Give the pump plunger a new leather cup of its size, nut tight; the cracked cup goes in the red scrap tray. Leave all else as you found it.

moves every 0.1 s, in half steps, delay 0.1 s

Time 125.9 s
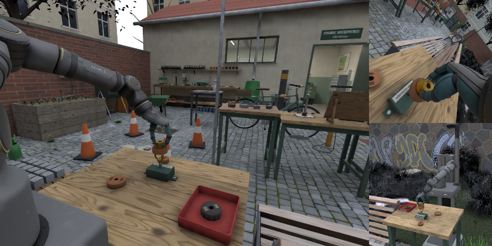C514 R477554401500600500597500476026t513519605i518558606m504558606e406484345

R500500500500508500500t503531487i499478492m500489496
R500500500500514500500
R502500499500526500500t503530487i499477491m501488495
R502498499501538502500
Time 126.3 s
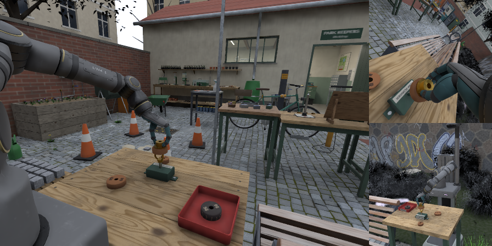C514 R477554401500600500596500471022t513522604i519557606m503557605e406485345

R502498499501548502500t503529489i497478492m500488496
R502498499500552500500t504528489i495481493
R501500497500554500500t505526490i496482493m500489496
R501500496498554501500t506524491i498483494
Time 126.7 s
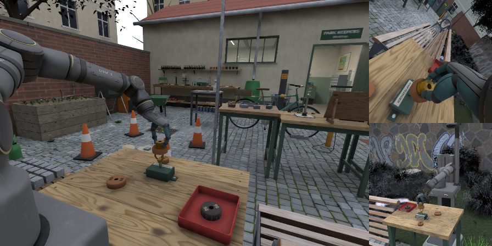C514 R477554401500600500586500448022t510522604i519556605m503557605e409489349

R499498496499554503500t506522493i498484495m501490497
R499498498501554502500t504521493i497485495m500491497
R499498498500554500500i498485495
R499500498500554500500t504520494i498485495
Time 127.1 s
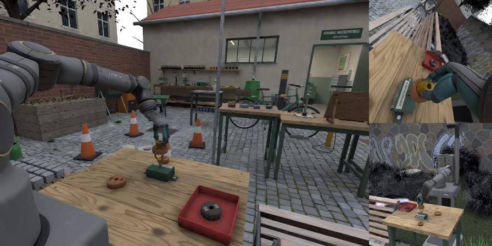C514 R478554401500600500567501426022t512522604i518556606m503557605e415494353

R499500498498554501500m501491497
R499498496501554502500
R497498497501550502500
R495498498501544502500t506521493
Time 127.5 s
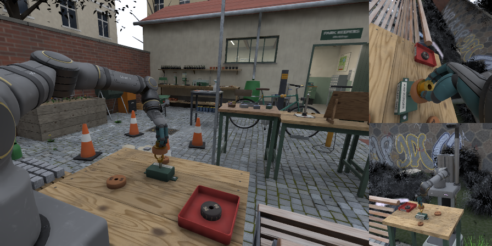C514 R478554401500600500543500410022t511521604i518555605m504557606e423498356

R495498498499534503500
R495498498499522503500
R493498498500516500500
R493498498500512500500t508522493m500490496
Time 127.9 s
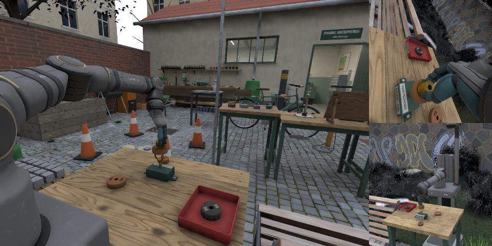C514 R478554401500600500528500404022t510521604i519554605m504558606e430500357

R493498498500512500500
R493498498501510502500
Rt510523492m500489496
hold
